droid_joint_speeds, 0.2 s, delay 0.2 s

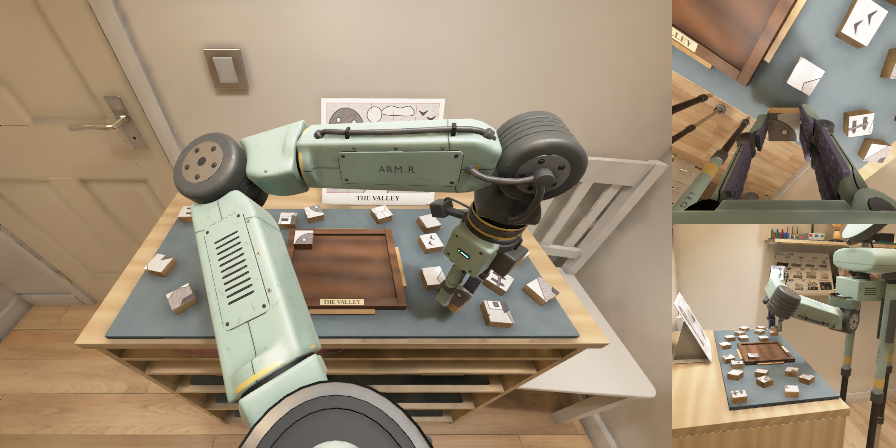R joints -31 104 64 131 -118 -99 40, 472 -198 84, 0 0 -100, 57 -82 0, 39. Torso joints 595. Base. Head 0 45. Camera 238 0 467, 71 0 -70, 0 -100 0

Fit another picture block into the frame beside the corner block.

[-0.75, 0.11, 0.02, 0.03, -0.10, 0.09, -1.12, 0.74, 0.000, 0.001, 0.002, 0.00, 0.00, 0.00]
